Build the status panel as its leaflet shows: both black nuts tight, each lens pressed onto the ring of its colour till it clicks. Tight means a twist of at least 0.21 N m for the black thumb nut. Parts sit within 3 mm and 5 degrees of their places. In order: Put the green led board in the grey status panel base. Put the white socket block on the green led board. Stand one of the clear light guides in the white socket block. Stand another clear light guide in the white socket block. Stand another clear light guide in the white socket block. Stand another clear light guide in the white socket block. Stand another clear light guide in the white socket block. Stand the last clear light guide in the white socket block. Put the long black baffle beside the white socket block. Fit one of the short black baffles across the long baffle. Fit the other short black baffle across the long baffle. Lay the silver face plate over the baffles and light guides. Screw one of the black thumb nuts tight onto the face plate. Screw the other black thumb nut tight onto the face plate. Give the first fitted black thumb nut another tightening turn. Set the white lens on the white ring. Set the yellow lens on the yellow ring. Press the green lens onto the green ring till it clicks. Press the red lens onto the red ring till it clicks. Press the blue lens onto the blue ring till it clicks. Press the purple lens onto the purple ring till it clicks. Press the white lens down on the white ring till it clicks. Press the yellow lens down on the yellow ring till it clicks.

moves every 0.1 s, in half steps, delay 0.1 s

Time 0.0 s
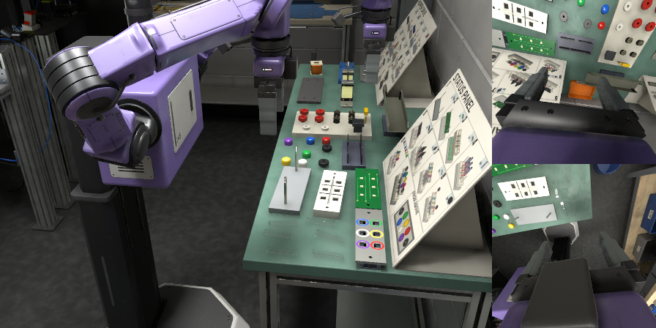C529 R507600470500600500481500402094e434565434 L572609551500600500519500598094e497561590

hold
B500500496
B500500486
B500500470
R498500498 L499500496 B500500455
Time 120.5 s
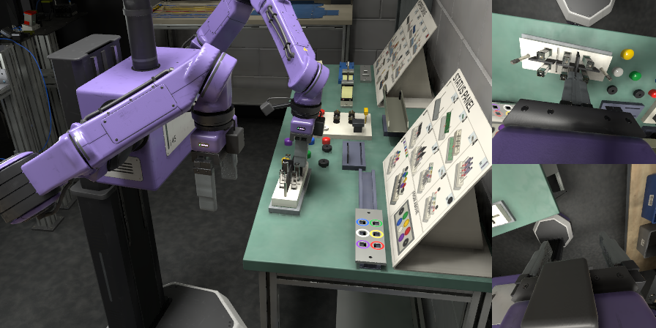C529 R482620441500600500468500405094e409598416 L525650516493600502525500597002e502559585

hold
hold
hold
L502502502
L502504502
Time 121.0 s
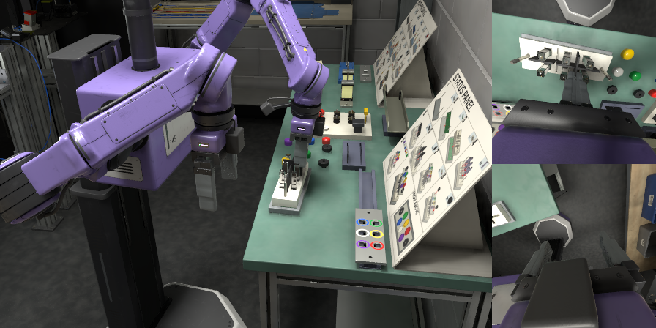C529 R482620441500600500468500405094e409598416 L525650516493600502525500597002e502559585

L502506500
L502504500
L502504498500500498500
L502504500498500498500
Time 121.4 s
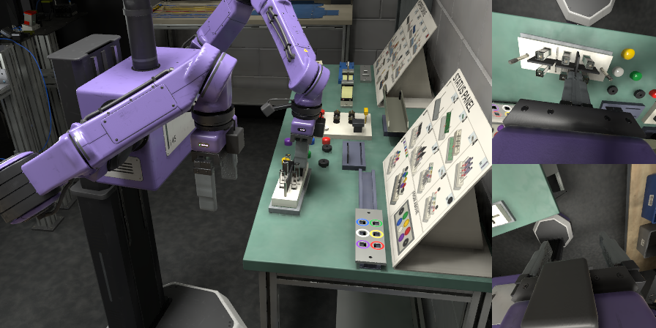C529 R482620441500600500468500405094e409598416 L525651516493600502525500597002e502559585

L502504500499500496500
L500504500497500493500
L500504502497500491500
L498504502497500491500
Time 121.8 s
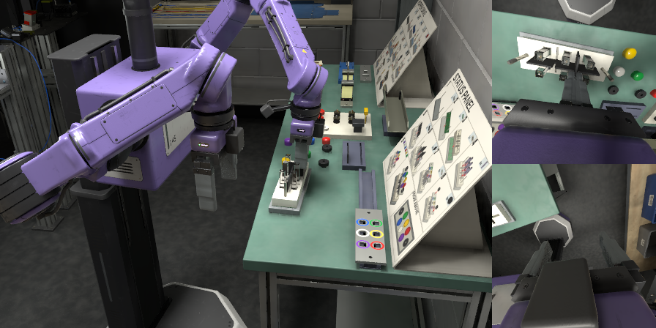C529 R482620441500600500468500405094e409598416 L525652516496600501525500597002e501558585

L498504502499500492500
L498502502499500494500
hold
hold
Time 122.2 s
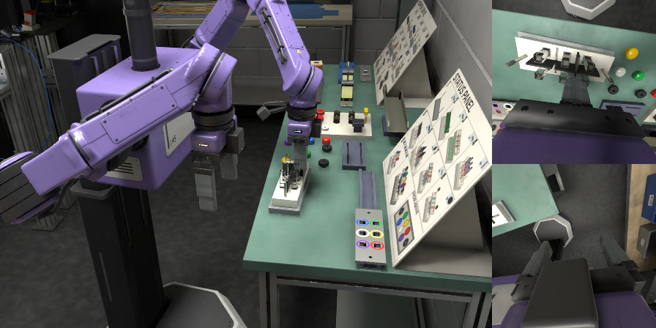C529 R482620441500600500468500405094e409598416 L525652516500600500525500597002e499557585

hold
hold
L500500500500500500514
L500500500500500500506
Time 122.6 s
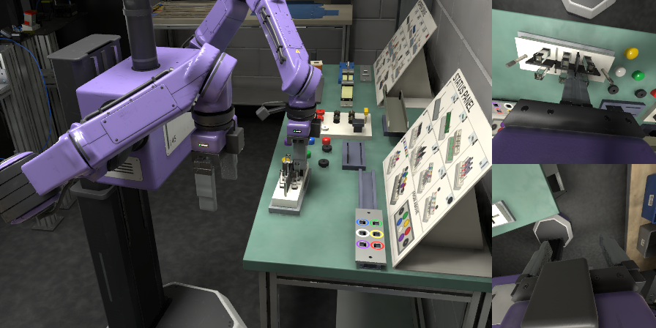C529 R482620441500600500468500405094e409598416 L525652517500600500525500597007e499557585

hold
hold
hold
hold
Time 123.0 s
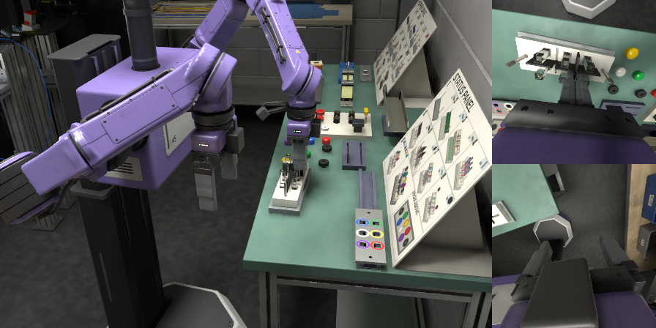C529 R482620441500600500468500405094e409598416 L525652516500600500525500597005e499557585

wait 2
L500492500
L500480500
L500456500
L500434502e488486522
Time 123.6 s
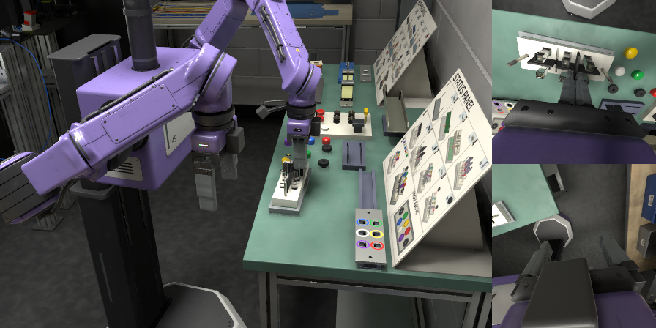C529 R482620441500600500468500405094e409598416 L525650516500600500525500597005e498556586

L503420505500506500500e489486531
L511418510500514500500
L525438518500532500500
L540464529500550500503
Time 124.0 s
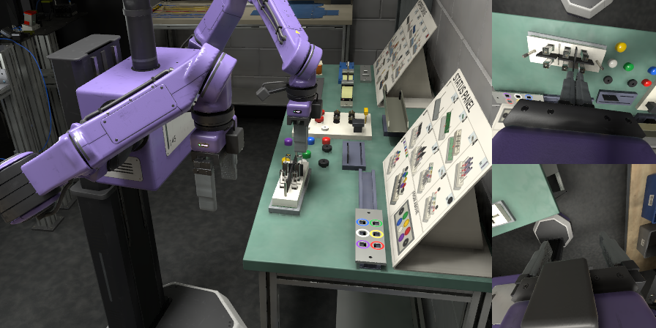C529 R482620441500600500468500405094e409598416 L526638518500600500531500595005e497554591

L554494539500568500500
L564514545500578500503
L569526550500584500500e564546553
L571530552502588500500e566552553
